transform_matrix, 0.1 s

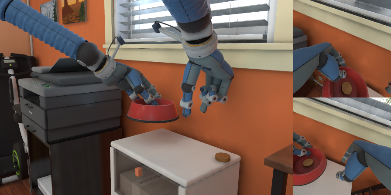R 975 -69 981, 0 25 -97, 100 1 0, 33, tips 26 34 198, 27 116 200, 11 70 120, -19 64 107. L 995 157 957, 42 -57 -71, -77 -64 6, 16, tips 26 -51 197, 41 -90 200, 11 -97 199, -18 -69 90. Camera 346 -589 1169, 62 76 -19, 78 -63 0
right matrix: -0.012 1.000 -0.003 0.975 0.968 0.012 0.250 -0.069 0.250 0.000 -0.968 0.981; gripper: 0.033; thumb: 0.026 0.034 0.198; index: 0.027 0.116 0.200; middle: 0.011 0.070 0.120; ring: -0.019 0.064 0.107
left matrix: 0.489 -0.766 0.417 0.995 -0.514 -0.640 -0.571 0.157 0.704 0.065 -0.707 0.957; gripper: 0.016; thumb: 0.026 -0.051 0.197; index: 0.041 -0.090 0.200; middle: 0.011 -0.097 0.199; ring: -0.018 -0.069 0.090

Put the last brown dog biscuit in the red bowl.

right matrix: 0.081 0.997 0.020 0.986 0.968 -0.084 0.236 -0.133 0.236 0.000 -0.972 0.945; gripper: 0.034; thumb: 0.026 0.033 0.198; middle: 0.011 0.070 0.119
left matrix: 0.492 -0.766 0.415 0.995 -0.513 -0.640 -0.572 0.157 0.703 0.068 -0.708 0.957; gripper: 0.002; thumb: 0.030 -0.079 0.188; index: 0.039 -0.077 0.195; middle: 0.010 -0.080 0.190
